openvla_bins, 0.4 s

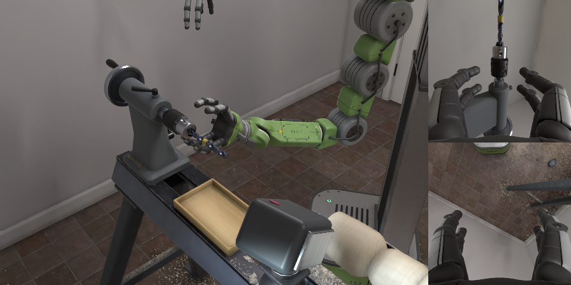R -49 -416 1449, 5 81 58, -29 57 -77, 126, tips 18 -74 147, 18 74 147, -18 74 147, -18 -74 147. L -40 -43 1034, -64 -7 -77, 38 -90 -23, 69, tips 18 42 147, 18 -42 147, -18 -42 146, -18 42 147. Camera 1649, -4 -81 -58

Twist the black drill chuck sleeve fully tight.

128 128 128 128 128 128 255 128 128 128 128 128 128 128 128 128 128 128 128 142 130 145 128 128 128 139 128 128 128 128 128 128 128 128 128 128 128 128
